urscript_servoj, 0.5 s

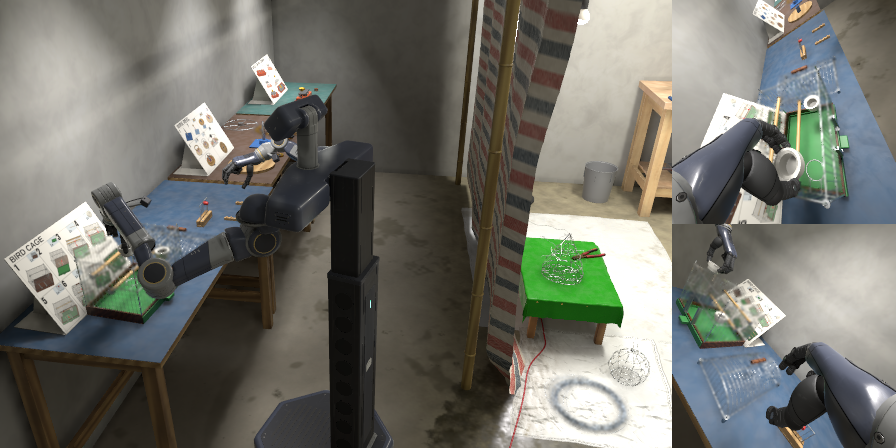R joints 79 69 -64 90 106 -65 -41, 520 -323 260, 32 28 -91, 68 61 42, 57, tips 15 11 124, 23 83 126, 6 83 126, -10 40 66, -22 40 59. L joints 45 79 -54 74 83 -92 -27, 563 243 262, -5 6 -100, -63 77 8, 44, tips 15 -16 124, 24 -74 125, 6 -75 125, -10 -43 56, -22 -41 51. Torso joints 588. Base. Camera -723 1473 1185, 37 -81 -46, -91 -41 -1
servoj([1.3785, 1.1969, -1.1157, 1.5782, 1.8427, -1.1370, -0.7134]) # right
rq_move(103) # right
set_thumb([0.015, 0.011, 0.124]) # right
set_index([0.023, 0.083, 0.126]) # right
set_middle([0.006, 0.083, 0.126]) # right
set_ring([-0.010, 0.040, 0.066]) # right
set_little([-0.022, 0.040, 0.059]) # right
servoj([0.7892, 1.3820, -0.9409, 1.2977, 1.4497, -1.5990, -0.4697]) # left
rq_move(139) # left
set_thumb([0.015, -0.016, 0.124]) # left
set_index([0.024, -0.074, 0.125]) # left
set_middle([0.006, -0.075, 0.125]) # left
set_ring([-0.010, -0.043, 0.056]) # left
set_little([-0.022, -0.041, 0.051]) # left
set_torso([0.588])
set_base([0.000, 0.000, 0.0000])

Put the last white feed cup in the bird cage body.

set_thumb([0.015, 0.010, 0.124]) # right
servoj([0.8254, 1.2382, -1.0238, 1.3373, 1.3772, -1.4901, -0.5217]) # left
rq_move(179) # left
set_thumb([0.015, -0.028, 0.123]) # left
set_index([0.023, -0.068, 0.124]) # left
set_middle([0.006, -0.069, 0.123]) # left
set_little([-0.021, -0.041, 0.051]) # left
set_base([0.000, 0.000, -0.0001])
